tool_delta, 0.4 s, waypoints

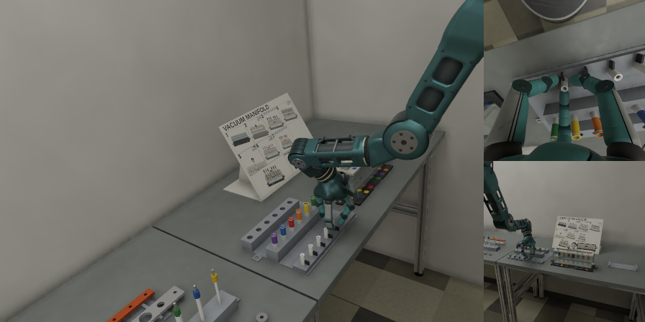R 171 632 888, 0 100 0, -100 0 -9, 23, tips 0 -20 153, 17 10 152, -17 10 152. Base. Camera 674, -6 41 91, 99 15 0

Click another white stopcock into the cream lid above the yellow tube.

R499501501500501499492t500506500i496498500m504498500 B500500500
